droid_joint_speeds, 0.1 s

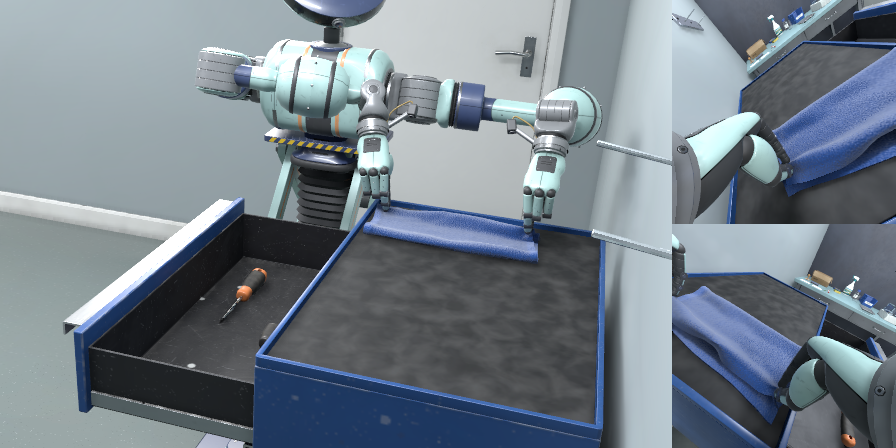R joints 106 -10 -92 95 -115 80 -74, 428 244 185, -2 20 -98, 99 13 1, 0, tips 16 39 123, 16 55 124, 7 45 63, -10 43 55. L joints 110 96 -93 108 85 -68 12, 457 527 198, 1 0 -100, -100 1 -1, 0, tips 15 -39 123, 16 -56 124, 7 -45 62, -10 -43 55. Torso joints 322. Camera 1979 574 779, -89 -25 -38, -29 96 6

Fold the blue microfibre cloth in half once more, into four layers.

[0.00, 0.00, 0.00, 0.00, 0.00, 0.00, 0.00, 1.00, 0.000, 0.000, 0.000, 0.000, 0.000, 0.000, 0.000, 0.000, 0.000, 0.000, 0.000, 0.000, -0.07, -0.03, -0.06, -0.04, -0.03, 0.12, 0.00, 1.00, 0.000, 0.000, 0.000, 0.000, 0.000, 0.000, 0.000, 0.000, 0.000, 0.000, 0.000, 0.000, 0.000]
